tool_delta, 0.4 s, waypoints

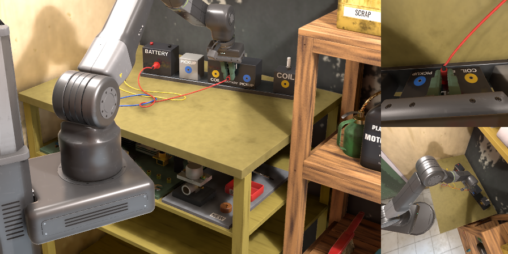R 123 754 1948, 15 95 26, -92 3 40, 12. Base. Camera 811, 0 43 90, 100 1 0

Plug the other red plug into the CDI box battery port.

R494500502500499500489 B500500500
